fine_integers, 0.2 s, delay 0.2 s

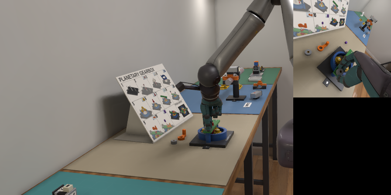R 450 -92 74, 0 1 -100, 38 -93 -1, 17, tips 14 29 124, 23 62 125, 6 61 125, -10 43 56, -22 42 51. Camera -90 1127 467, 54 -82 -20, -84 -53 -8
44995,-9242,7376,-30744,-6008,-67,1734,1376,2893,12415,2336,6154,12504,617,6101,12471,-999,4300,5591,-2187,4159,5091

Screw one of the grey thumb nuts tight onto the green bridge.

45110,-8994,7410,-31334,2394,23,218,1729,4093,12120,2260,5742,12390,601,5869,12377,-1024,4336,5591,-2142,4140,5136
